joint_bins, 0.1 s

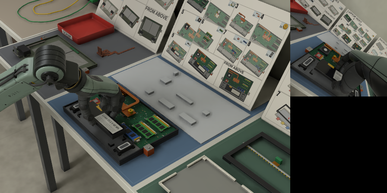R joints 26 -5 128 27 -94 -39, 473 -73 51, 3 0 -100, 93 37 3, 40, tips 19 27 148, 31 86 150, 8 86 150, -14 51 68. Torso joints 618. Base. Camera 351 -1024 790, 21 79 -58, 96 -27 -3

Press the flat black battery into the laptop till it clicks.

128 127 128 128 129 127 56 128 128 128 128 128 128 128 128 128 128 128 128 128 128 128 128
